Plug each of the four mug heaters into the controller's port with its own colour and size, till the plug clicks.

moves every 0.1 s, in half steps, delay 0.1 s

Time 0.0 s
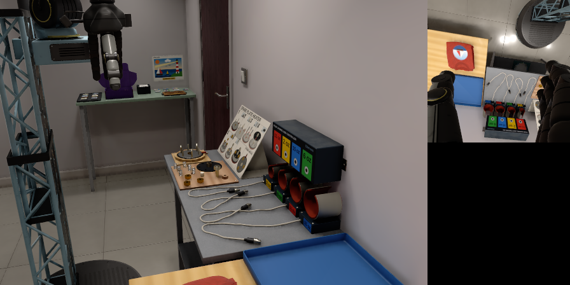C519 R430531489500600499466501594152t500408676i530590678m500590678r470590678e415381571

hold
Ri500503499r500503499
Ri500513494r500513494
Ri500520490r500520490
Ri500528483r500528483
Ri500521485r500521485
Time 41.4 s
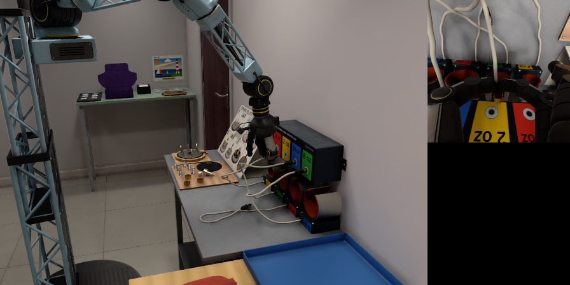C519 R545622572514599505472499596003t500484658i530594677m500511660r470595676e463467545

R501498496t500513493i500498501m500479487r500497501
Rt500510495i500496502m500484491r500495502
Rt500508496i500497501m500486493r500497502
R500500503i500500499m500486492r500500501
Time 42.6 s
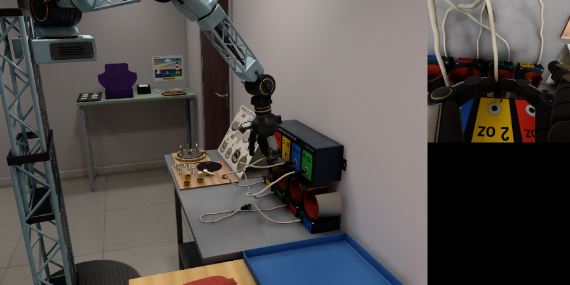C519 R546621571514599504472500596004t500484658i530594677m500511661r470594676e463467544

R510494497497500508500
R509494494497498508500
R508496496497498508500
R508496496498500506500
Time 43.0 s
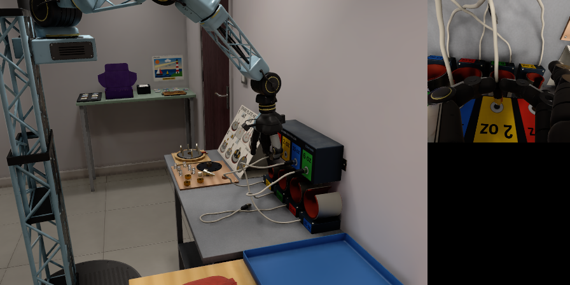C519 R548620570508600502471500596004t500484658i530594677m500511661r470594676e464469545

R510496500
R509498502
R506500502
R506500502
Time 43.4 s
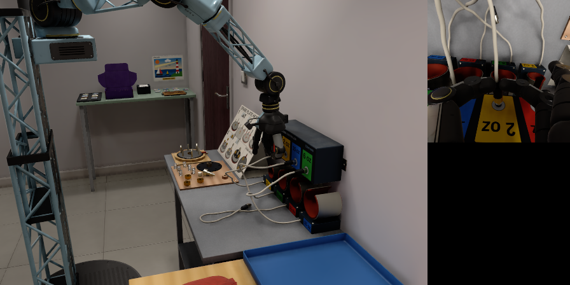C519 R550620570506600502471500596004t500484658i530594677m500511661r470594676e465471546

R508500503
R508500503
R505500504
R504500505
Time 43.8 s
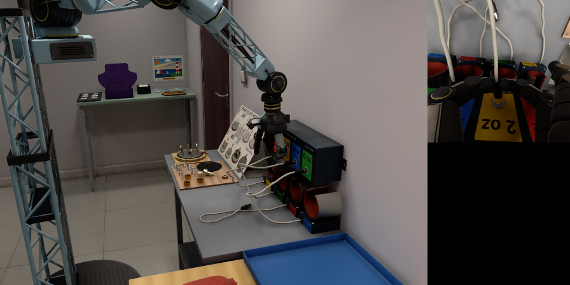C519 R551620571506600502471500596004t500483658i530594677m500511661r470594676e465472547

R505498506
R507498508t500510494m500483490
R508498509t500512493m500481488
R510498507t500514492m500478486
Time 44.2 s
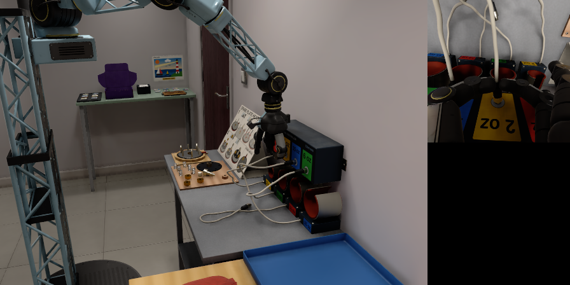C519 R552620572506600502471500596004t500483658i530594677m500511661r470594676e466472548

R510500507t500515491m500476484
R512498507t500517490m500474482
R514498508t500518489m500473481
R516498509
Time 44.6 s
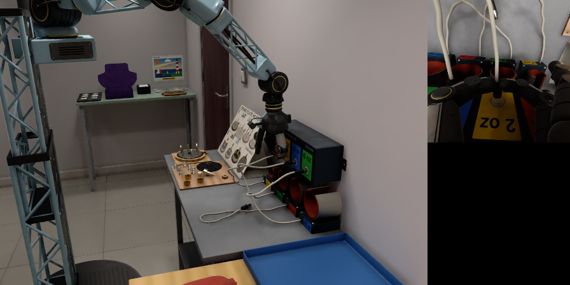C519 R552620572506600502472500596003t500484658i530594677m500510661r470594676e466473548

R520498510
R520498510
R520496507
R524496508
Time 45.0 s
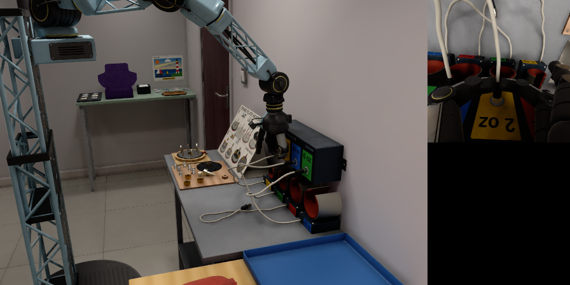C519 R553620572506600502472500596003t500484658i530594677m500511661r470594676e467474549

R528496509500498500500
R502502501500500500500
hold
R504502501
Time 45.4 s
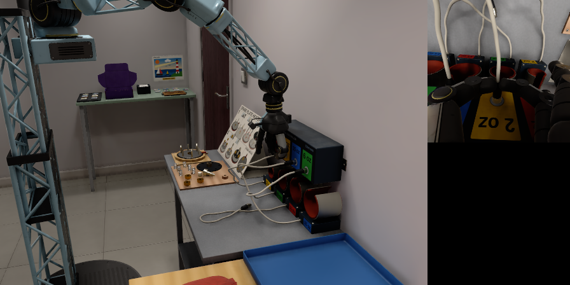C519 R553620572507600502472500596002t500485658i530594677m500510661r470594676e466474549

hold
hold
R504500501
R504500501m500472480
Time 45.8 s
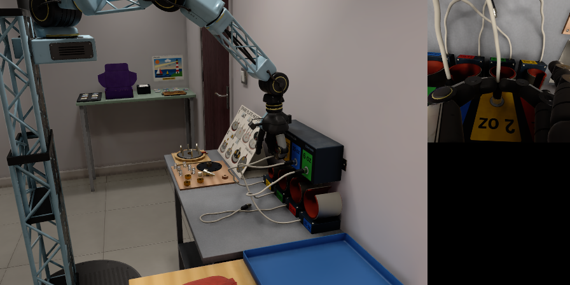C519 R553621572506600502472500596002t500485658i530594677m500511661r470594676e467474549

Rt500513492i500506497m500478485r500506497
R502500501t500502496i500517491m500494493r500517491
Rt500493500i500522486m500509499r500528483
R499500502t500490500i500517489m500512499
Rt500490501i500515489m500513501r500514489
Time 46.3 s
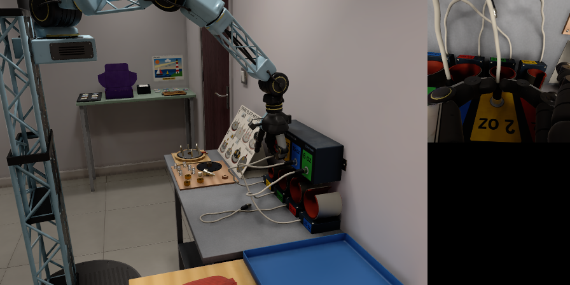C519 R553621572506600502472500596006t500483657i530609669m500512659r470610668e467474549

R496498499t500498501i500510492m500502501
R491490498t500499500m500501500
R486476495t500497500m500502500
R474452491t500495500i500504496m500505500
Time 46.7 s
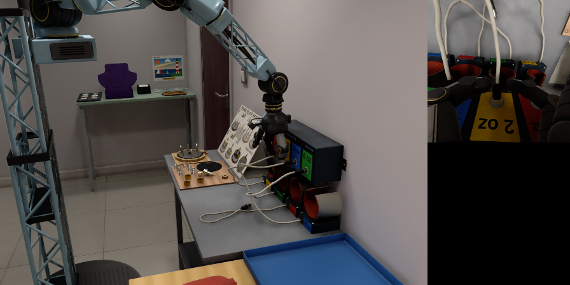C519 R552620572506600502472500596021t500476658i530622659m500521660r470624657e466472548

R460430487
R441424475i500505496
R426432466502498501500e451420452
R414458454502492501500e444438442
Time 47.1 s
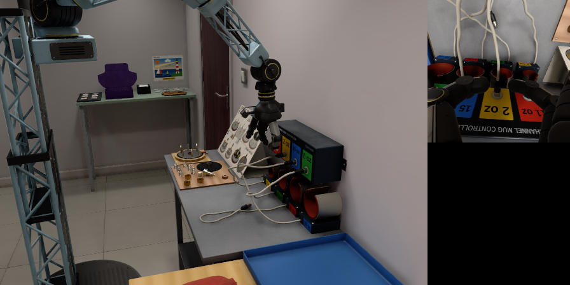C519 R546609570507600501472501596030t500472658i530621660m500526660r470624657e461457544

R409488445504488501500i500501499
R408518442504486501500
R414538444504486501500
R421556449504486501500
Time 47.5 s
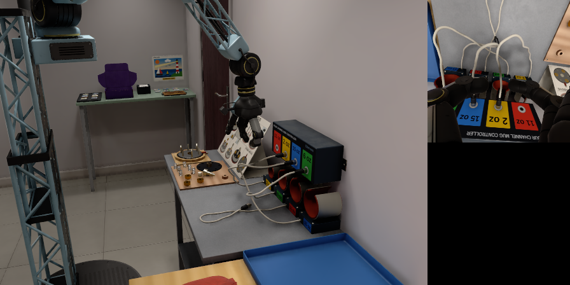C519 R525604559507600504465499594031t500471658i530625657m500526660r470624657e449447532

R427570451504486501500
R433578456503484500500e473552449
R439584461503484500500e478560456
R447592467504484498500e484570462
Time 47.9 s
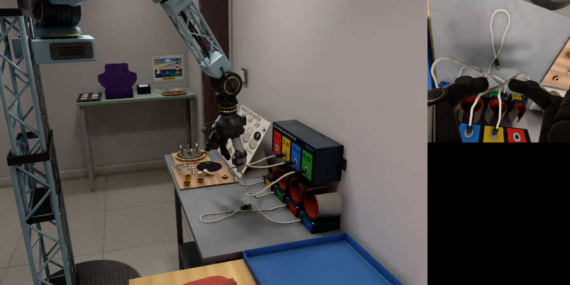C519 R509618549506600507454497589031t500471658i530625657m500526660r470624657e443454521

R457598474504484498500e487578467
R469604484504484498500e491592473
R485606493504482498500e495604481
R511600511503484500500e505608496
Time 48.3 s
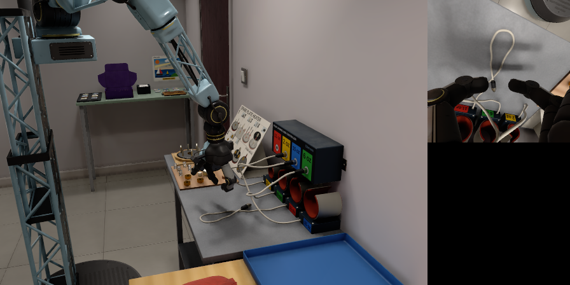C519 R499639543506599511443494582031t500471658i530625657m500526660r470624657e439471514

R539588525503488500500e518600516
R562564535e530582533
R575542540498498499500e536562542
R564520531
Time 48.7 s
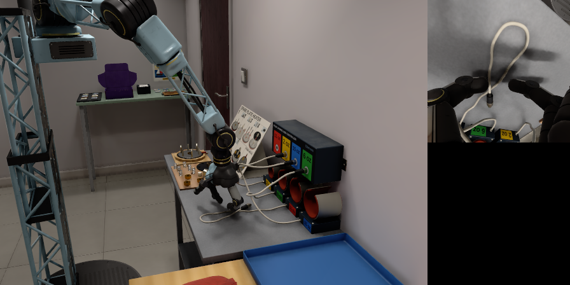C519 R506657547505599514436492576031t500471658i530625657m500526660r470624657e442494515

R544508521
R523500510
R508500506
R502498501t500501500
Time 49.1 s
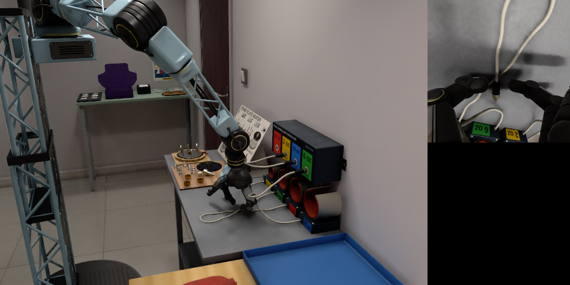C519 R516660552505599514436493576031t500471658i530625657m500526660r470624657e446500521

hold
hold
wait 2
R498500499
hold
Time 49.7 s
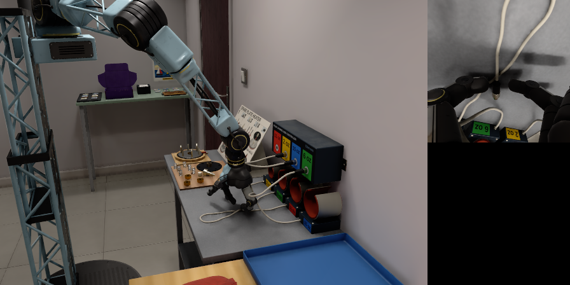C519 R517660552505599513436493576030t500472658i530625657m500526660r470624657e447500521

Rt500500501
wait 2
R502500501t500503500m500497500
R505502504t500502499i500499501m500497499
R505504506t500501500i500499500m500499500
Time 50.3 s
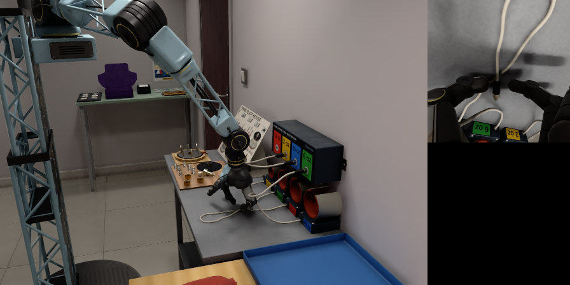C519 R517660552505599513436493576028t500473658i530625657m500525660r470624657e447500521

R507506508t500500499m500498499
R506506505t500504498i500496503m500493497r500496504
R506506505t500502500i500501499m500499500r500501500
R506508505501500498500t500502499i500500501m500497499r500499501
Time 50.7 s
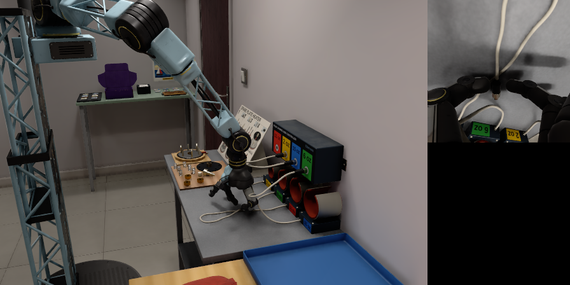C519 R518662553505599513436493576022t500475657i530622658m500520658r470623658e447501523

R505510506t500500501i500503498m500503502r500501499
R502510504t500501500i500501499m500499501
R502510504t500504500m500497501r500503497
R503510502t500505500
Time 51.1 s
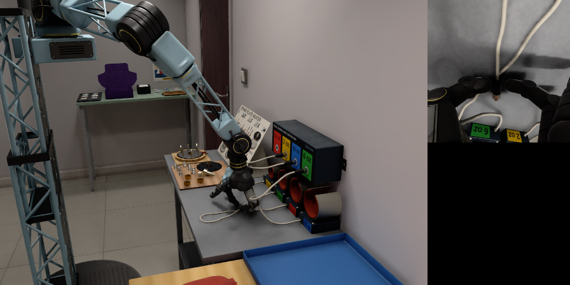C519 R519663554506599514436493576022t500476658i530625657m500521660r470622659e448503523

Rm500495500
R502502501t500504500m500495500
Rt500503500m500495500
Rt500503500m500495500
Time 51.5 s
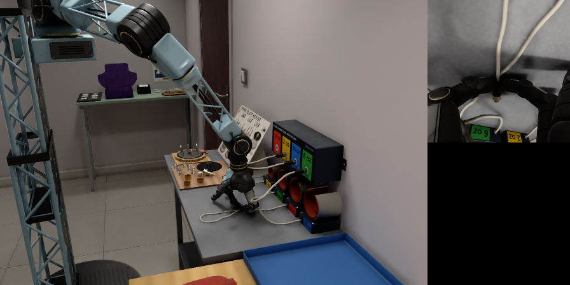C519 R519665554506599514436493576011t500481658i530620661m500515660r470622660e448505524

Rt500504500m500495500
Rm500501500
Rt500502499m500496498r500503497
Rt500508495i500502498m500486492r500500499
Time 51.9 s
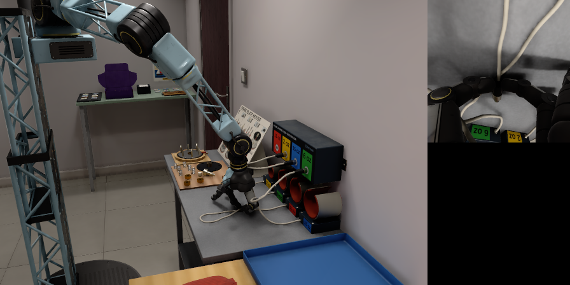C519 R520665554506599514436493576008t500483658i530620661m500514661r470622660e448505524

Rt500513491i500498501m500476485r500497503
Rt500516489i500495504m500473481r500494505
Ri500494504r500494505
Rt500517490i500496503r500493505
